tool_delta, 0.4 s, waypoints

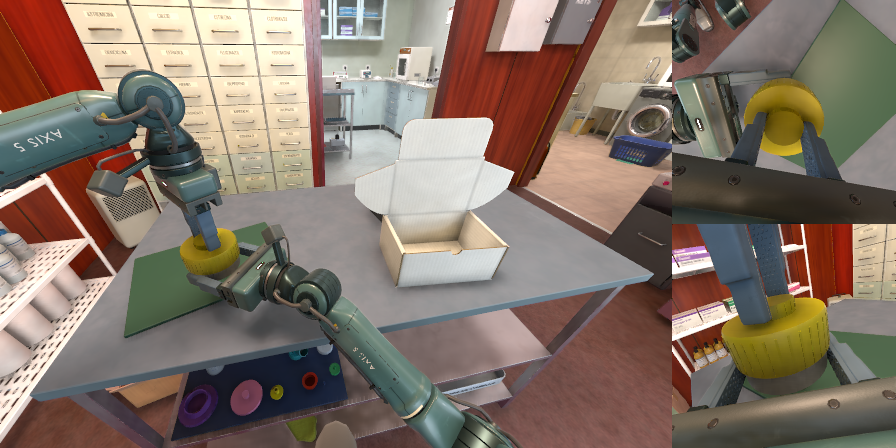R -221 310 330, -92 4 38, 38 -1 93, 80. L -221 251 329, 1 100 0, -76 1 65, 39. Base. Head 0 34. Camera 407, 0 57 82, 100 0 0

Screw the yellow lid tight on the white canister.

R500499499499500500490 L500500500499501500515 B500500500 E499501
